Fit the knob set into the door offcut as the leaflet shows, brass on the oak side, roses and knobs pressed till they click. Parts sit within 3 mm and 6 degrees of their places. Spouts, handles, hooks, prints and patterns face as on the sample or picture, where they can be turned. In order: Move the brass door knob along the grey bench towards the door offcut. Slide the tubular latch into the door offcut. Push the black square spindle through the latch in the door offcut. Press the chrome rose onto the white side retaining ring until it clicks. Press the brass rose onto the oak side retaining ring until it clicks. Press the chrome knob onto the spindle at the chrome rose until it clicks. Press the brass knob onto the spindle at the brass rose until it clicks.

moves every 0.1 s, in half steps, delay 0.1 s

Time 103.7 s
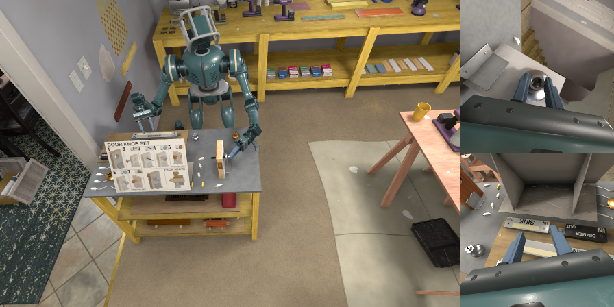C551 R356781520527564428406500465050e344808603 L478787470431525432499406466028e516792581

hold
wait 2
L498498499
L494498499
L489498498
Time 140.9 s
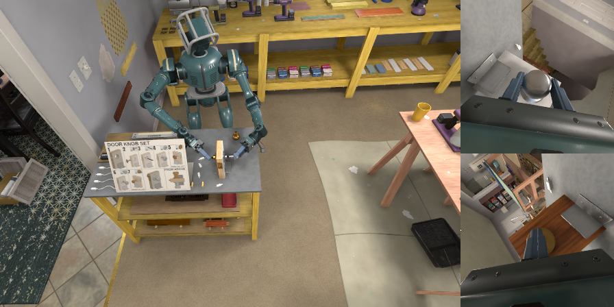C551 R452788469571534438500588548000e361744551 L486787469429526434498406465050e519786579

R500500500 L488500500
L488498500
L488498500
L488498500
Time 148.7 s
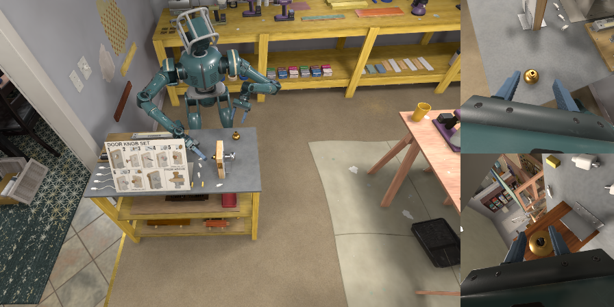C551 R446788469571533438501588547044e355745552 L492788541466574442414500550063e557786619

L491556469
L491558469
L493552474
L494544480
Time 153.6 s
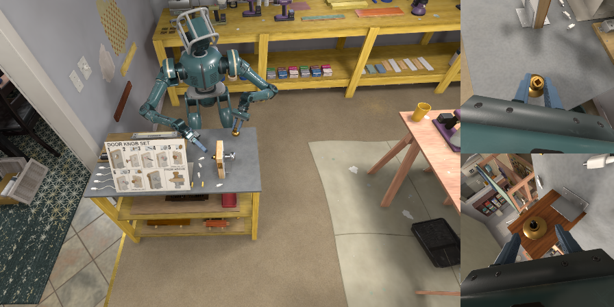C551 R446781485569543441497583556076e348772559 L488797532461571442413493550025e553792616

R504454604520500510500 L477472488499494535500
R504454604521500508500 L475478487500494538500
R505454602521500508500 L477478488500496538500
R504456599520500510500 L477478488498496537500
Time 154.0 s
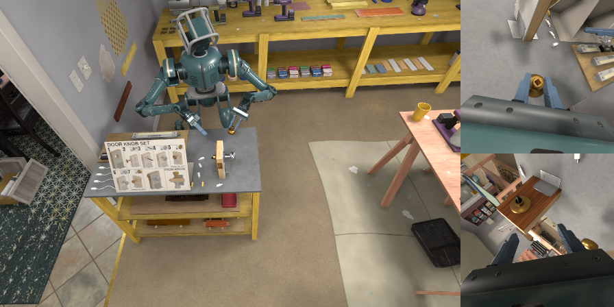C551 R447771507565555448493573568076e345766559 L482792530445559440417469547025e550796617

R503458594518500509500 L477478488498494537500
R503466578515500507500 L477478488500494538500
R503476556511500505500 L478476486500494538500
R503488530 L478478486500496538500
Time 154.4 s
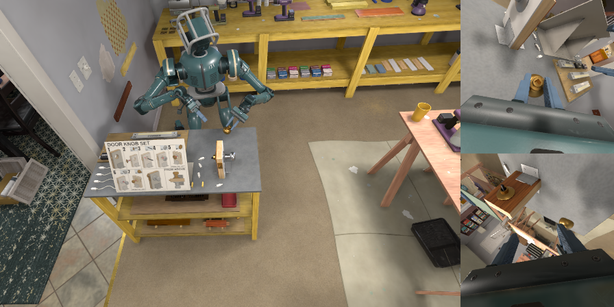C551 R447763523562563453490565575076e346760557 L477787527433541438427447543025e545802619

L478478486497496538500
R502500501502500501500 L480476487497494538500
L480476487500494538500
R500500500 L480478487500496538500
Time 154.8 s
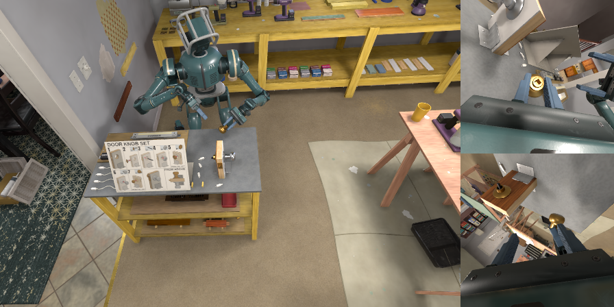C551 R447763525561564454489564576076e346759556 L473783524427522435441431542025e540807621

L481476486500496538500
L481476488500494538500
L481476488498494537500
L482478487498494537500
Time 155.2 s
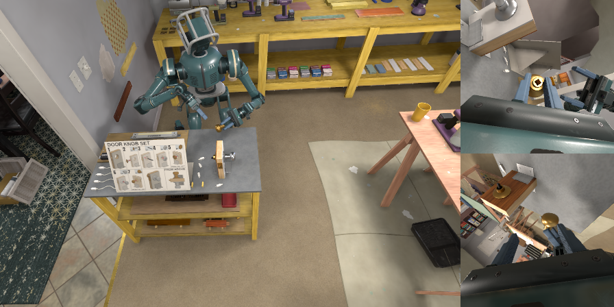C551 R447763525561564454489564576076e347759556 L468778521427499432464416540025e529815621

L482478487500496538500
L484478488501496536500e443524504
L486480489500494533500
L489484491499496528500
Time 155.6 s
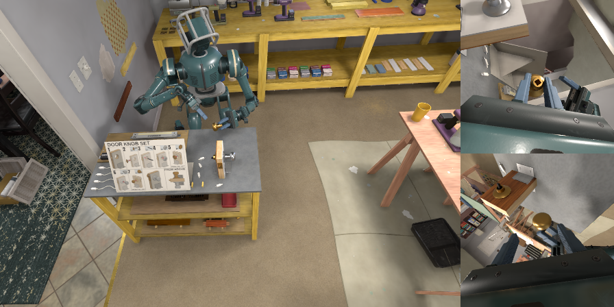C551 R447763525562564454489564576076e346759556 L464773518432479429486409540025e517820622

L493490493499498521500
L498492496
hold
hold
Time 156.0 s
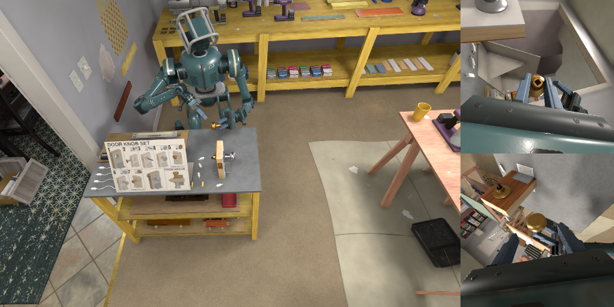C551 R447763525561564455489564576076e346759556 L463771517435473429494408540025e513821622

L497500501499500502500
hold
L500500500
hold
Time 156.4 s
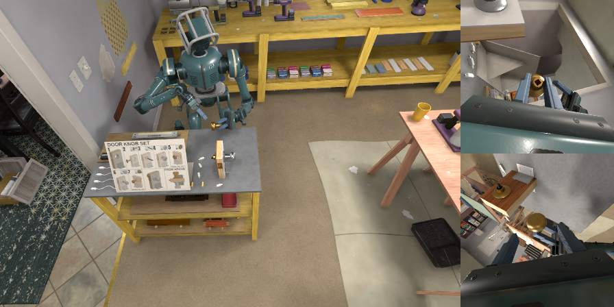C551 R447763525561564454489564576076e346759556 L463771517435473429495409540025e513821622

hold
R502500501
R504500500
hold
hold
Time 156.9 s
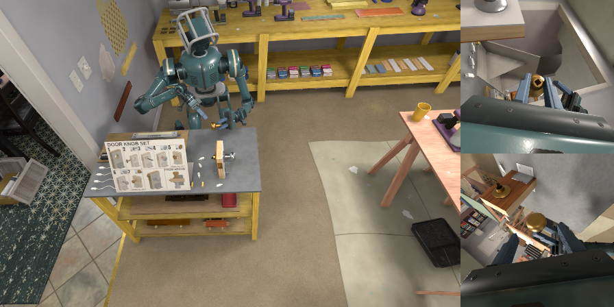C551 R448763525562564455489564576076e347759556 L463771517435473429495409540025e513821622

hold
R516516486500500500492
R532532475
R536538473
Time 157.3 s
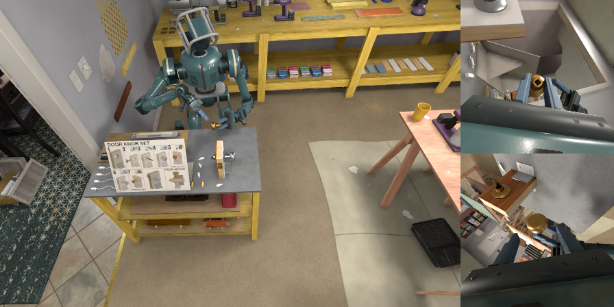C551 R451766522561565455489564576068e350761555 L463771517435473429495409540025e513821622

R532532475
R528530478
R525526483
R514516490
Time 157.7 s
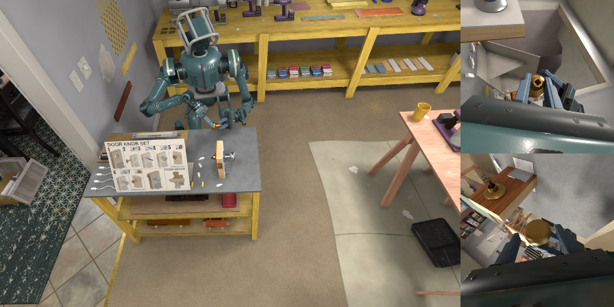C551 R458773517561565455489564576068e355764554 L463771517435473429495409540025e513821622

hold
hold
R500498500498500499460
R500498500498500499460
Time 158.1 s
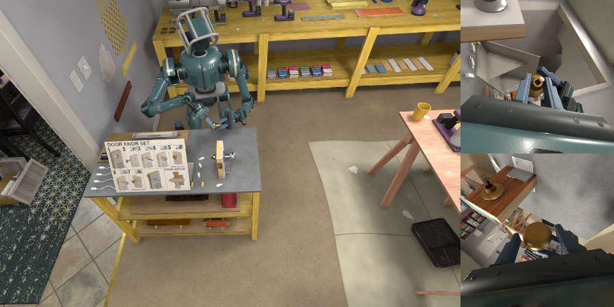C551 R458773517562564454489564576063e356765554 L463771517435473429495409540025e513821622

R499500502500500500460
R499500502500500500460
R498500499500500500490
R500500500500500500490
R500500500500500500490
hold
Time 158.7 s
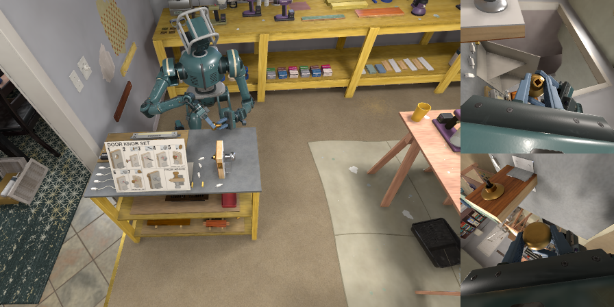C551 R458774517562564454489564576050e356765554 L463771517435473429495409540025e513821622

hold
hold
hold
L500498500500500500519
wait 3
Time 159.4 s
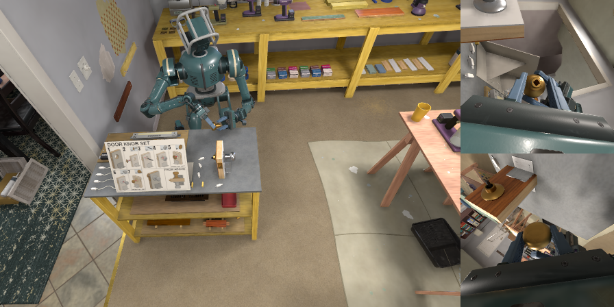C551 R458774517562564454489564576050e356765554 L463771517435473429495409540044e513821622

R488498497 L511500502
R463498491 L530500505
R453504473496502500500 L547500508
R461516445488504500500 L553500510
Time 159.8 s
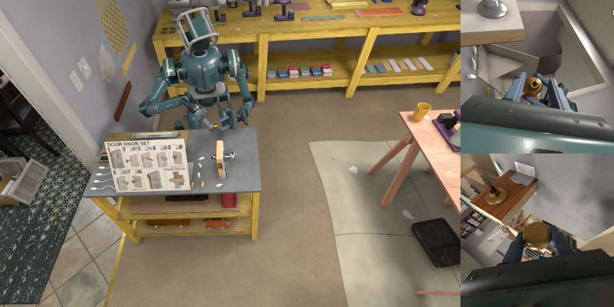C551 R452774514561563453490565575050e350765556 L469771518435473429495409540044e516821624

R471526418482506498500 L559498511
R477530405478508498500 L563494516
R477530401476510497500 L565488520
R478530399476510497500 L566486522
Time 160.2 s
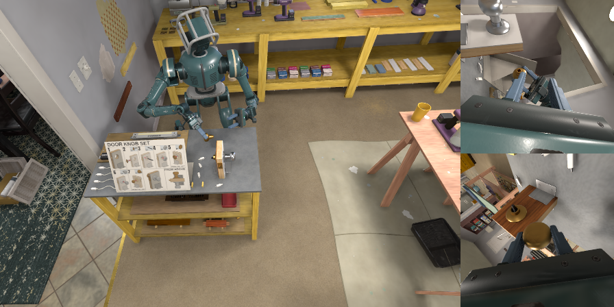C551 R446780494559555441494576565050e349770558 L483770522435473429495409540044e522819628

R479530402476508497500 L559486523
R481526406476508497500 L548490518
R483522418479508499500 L529494511
R486518439484506499500 L511496505
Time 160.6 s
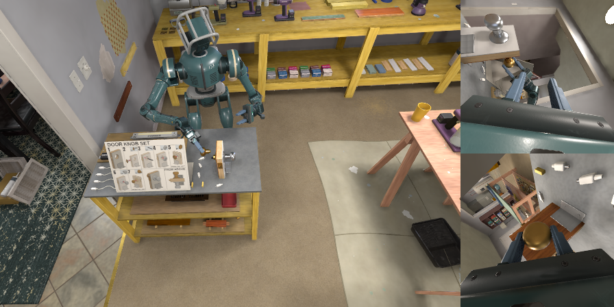C551 R442787474556543429499586551050e352774558 L493768525435473429495408540044e527818632

R493510462489504498500
R498502485
hold
L500500500
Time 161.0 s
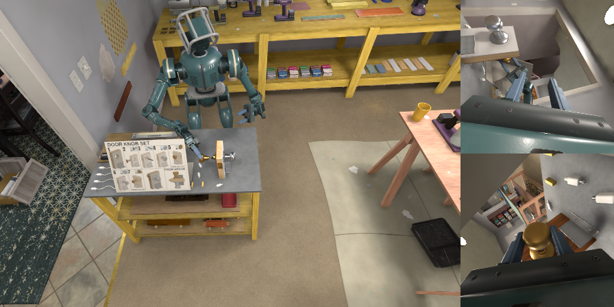C551 R441788469555539426500588547050e354775558 L493767526435472429495409540044e527818632

hold
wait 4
R503496499
R507496497498500499500
R509496496498502499500
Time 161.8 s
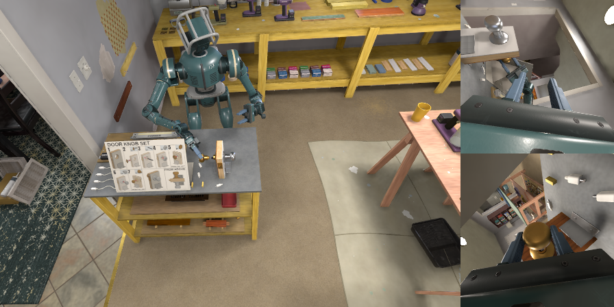C551 R441788469555539426500588547050e354775557 L493767526435472429495409540044e527818632

R508498498498502499500
R510498499
R510498499
R512498500
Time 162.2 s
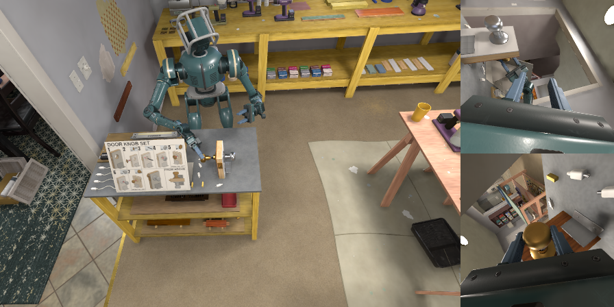C551 R444788469554538425501588547050e357776557 L493767526435472429495409540044e527818632

R511498502
R509498501
R509496501
R511496502
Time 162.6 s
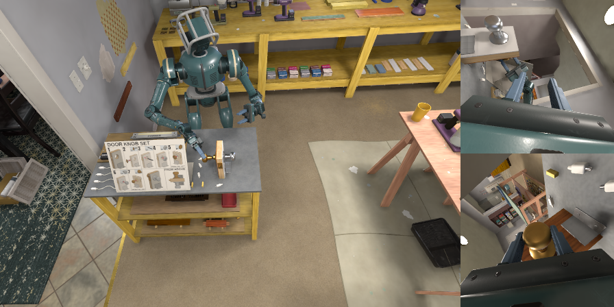C551 R445788469554538425501588547050e358776556 L493767526435472429495409540044e527818632

R511496502
R509496501
R510496499
R510496499
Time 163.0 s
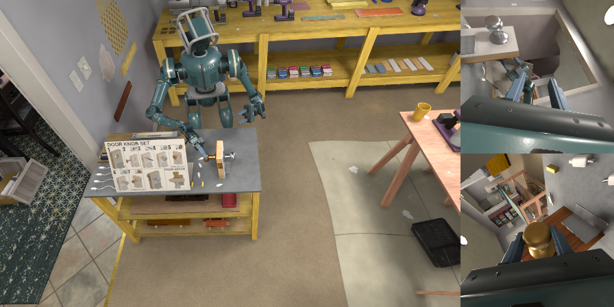C551 R448787469554539426501588547050e360776556 L493767526435472429495409540044e527818632

R512498500
R512496500
R512496500
R513496501
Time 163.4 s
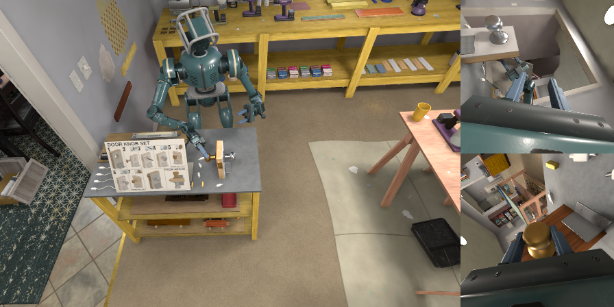C551 R449787469554539425501588547050e362776555 L493767526435472429495409540044e527818632

R500500500500500500500
R500498500
hold
hold
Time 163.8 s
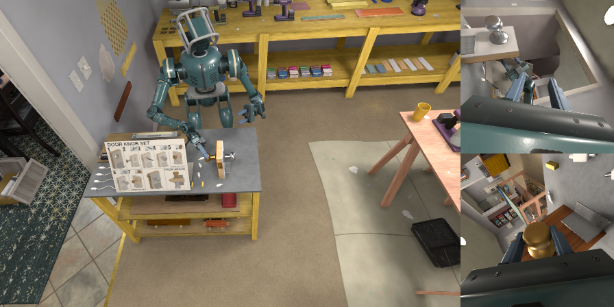C551 R449787469554540426501588547050e362776555 L493767526435472429495409540044e527818632

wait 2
R509496501497498498500
R516496501
R525496501
R531496500
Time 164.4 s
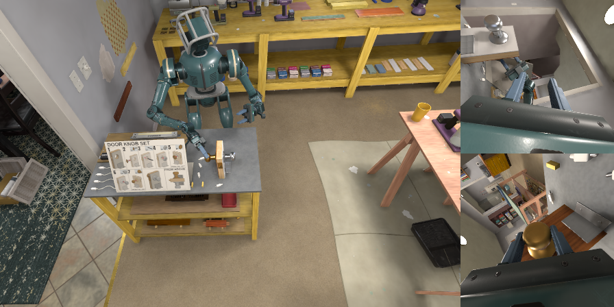C551 R450787469553539425501589546050e362776555 L493767526435473429495409540044e527818632

R529496502499498497500
hold
hold
R512496500
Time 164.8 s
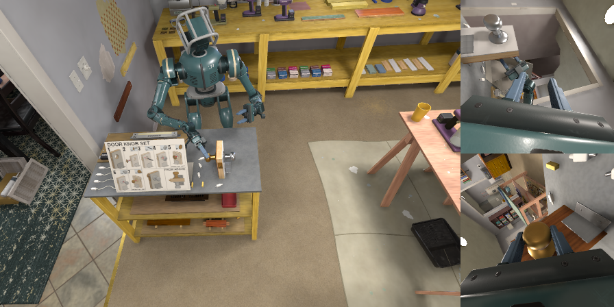C551 R450787469552539424501589546050e363776555 L493767526435473429495409540044e527818632

R497496501
R494496501
hold
hold
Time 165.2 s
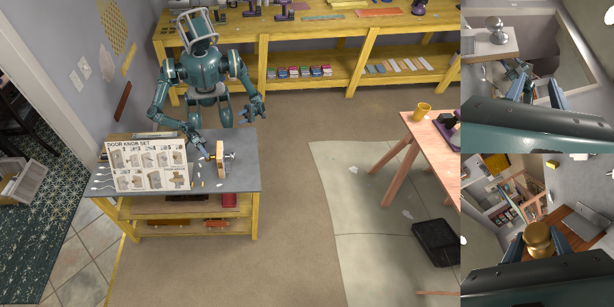C551 R450787469554539425501589546050e362776555 L494768526435472429495409540044e527818632

R497496501500500500522
hold
hold
hold
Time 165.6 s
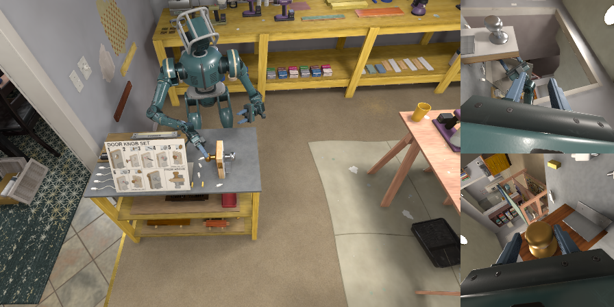C551 R449786469554538425501589546068e361776555 L493767526435472429495409540044e527818632

R500504500
hold
R489498510
R472488525
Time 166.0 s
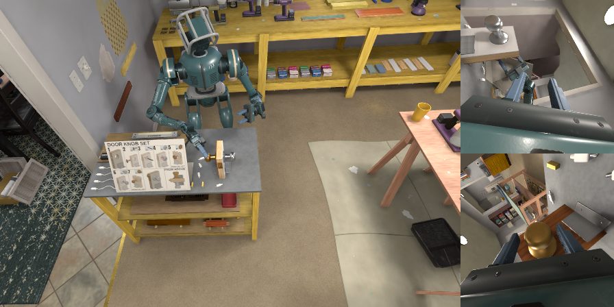C551 R448787470554538425501589546072e360776556 L494768526435472429495409540044e527818632

R458474537
R456462543
R459444543
R467424538
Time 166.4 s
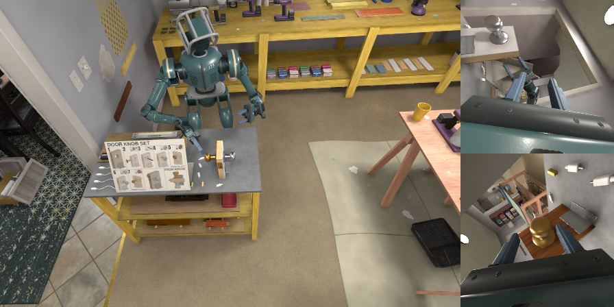C551 R440780477554538425501589546072e351775559 L493767526435472429495409540044e527818632

R475424532
R484438525
R489460517
R496482507
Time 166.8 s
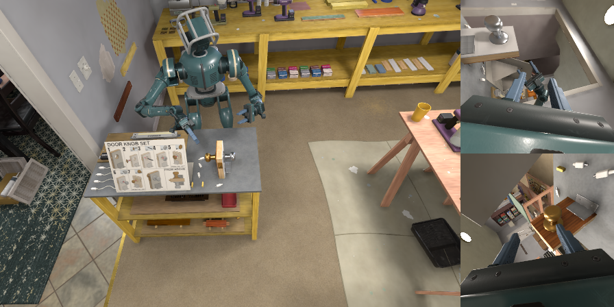C551 R435764484554538425501589546072e344768560 L493767526435472429495409540044e527818632

hold
hold
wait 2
R500502500
R498502499
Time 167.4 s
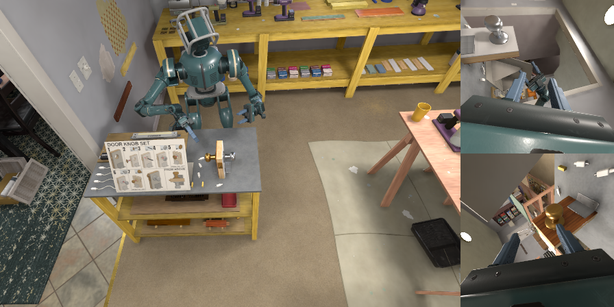C551 R435764484554538425501589546072e344768560 L493767526435472429495409540044e527818632

R498502499
hold
hold
hold
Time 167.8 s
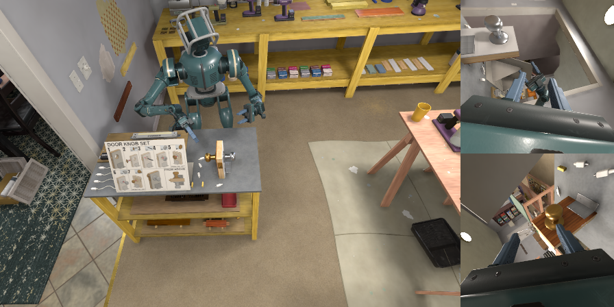C551 R435764484554538425501589546072e344768560 L493767526435472429495409540044e527818632

hold
hold
hold
hold
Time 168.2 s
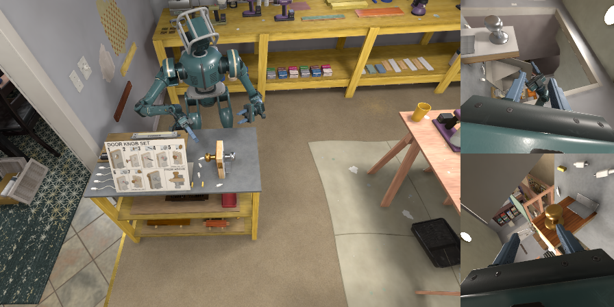C551 R435764484554538425501589546072e344768560 L493767526435472429495409540044e527818632

done
